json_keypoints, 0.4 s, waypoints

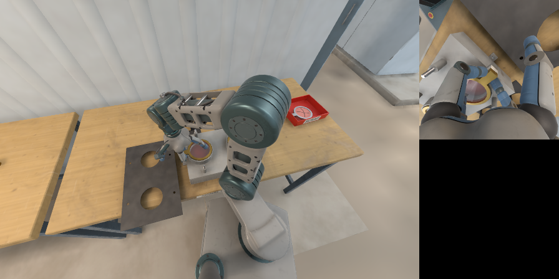R 323 329 107, 4 -8 -100, 92 38 1, 15, tips 0 -17 155, 98 0 156, 0 17 155, -98 0 155. Base. Head 7 55. Camera 11 173 685, 56 7 -82, 13 -99 0
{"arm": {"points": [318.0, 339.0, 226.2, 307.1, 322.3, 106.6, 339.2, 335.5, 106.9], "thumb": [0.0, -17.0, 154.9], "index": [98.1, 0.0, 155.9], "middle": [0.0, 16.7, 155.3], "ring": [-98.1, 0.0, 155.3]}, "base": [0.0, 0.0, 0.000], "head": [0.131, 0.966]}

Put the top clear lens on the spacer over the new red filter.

{"arm": {"points": [319.6, 336.8, 226.4, 302.4, 319.0, 106.8, 344.6, 336.2, 106.8], "thumb": [0.0, -24.5, 155.4], "index": [102.5, 0.0, 153.5], "middle": [0.0, 24.3, 155.7], "ring": [-101.9, 0.0, 153.4]}, "base": [0.3, 0.0, 0.000], "head": [0.129, 0.965]}
